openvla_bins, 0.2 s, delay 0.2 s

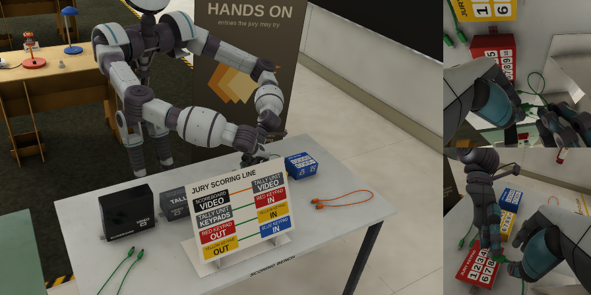R 121 76 1699, -28 62 74, 90 -11 43, 31, tips 21 33 153, 30 83 154, 6 84 154. L 100 75 1760, -52 47 -72, 20 -75 -63, 0, tips 22 -44 153, 24 -73 155, 9 -55 81. Base. Camera 1268, 6 -81 -58

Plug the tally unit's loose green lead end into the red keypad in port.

122 131 137 127 135 131 56 128 131 128 128 126 128 128 125 128 128 128 128 128 128 128 0 128 128 128 128 128 128 128 128 128 128 128 128
